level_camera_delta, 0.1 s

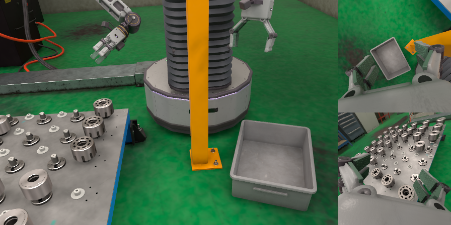R -342 418 1153, -67 40 -63, -38 54 75, 112. L 239 323 882, -15 96 -22, -85 -2 52, 99. Camera 901, -4 53 85, 100 7 0

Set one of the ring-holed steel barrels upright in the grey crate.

R498505504501486512500 L481494473497506501500
